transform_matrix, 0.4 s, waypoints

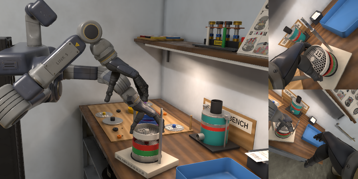R 340 -431 355, 0 0 -100, 100 0 0, 96, tips 15 -12 123, 21 106 124, 4 106 125, -13 107 122, -28 104 102. L 481 -227 145, 1 3 -100, -100 9 -1, 96, tips 15 20 119, 22 -113 120, 4 -113 122, -13 -109 121, -28 -106 101. Base. Camera 152 -1256 589, 25 94 -24, 97 -25 2
right matrix: 0.002 1.000 -0.001 0.340 1.000 -0.002 0.002 -0.431 0.002 -0.001 -1.000 0.355; gripper: 0.096; thumb: 0.015 -0.012 0.123; index: 0.021 0.106 0.124; middle: 0.004 0.106 0.125; ring: -0.013 0.107 0.122; little: -0.028 0.104 0.102
left matrix: -0.091 -0.996 0.011 0.481 -0.995 0.091 0.032 -0.227 -0.033 -0.008 -0.999 0.145; gripper: 0.096; thumb: 0.015 0.020 0.119; index: 0.022 -0.113 0.120; middle: 0.004 -0.113 0.122; ring: -0.013 -0.109 0.121; little: -0.028 -0.106 0.101
base: 0.000 0.000 0.000

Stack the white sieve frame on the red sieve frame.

right matrix: 0.002 1.000 -0.001 0.340 1.000 -0.002 0.003 -0.431 0.003 -0.001 -1.000 0.355
left matrix: -0.089 -0.996 0.028 0.481 -0.993 0.091 0.078 -0.228 -0.080 -0.020 -0.997 0.130; thumb: 0.011 -0.004 0.124; index: 0.020 -0.093 0.126; middle: 0.005 -0.101 0.124; ring: -0.011 -0.098 0.124
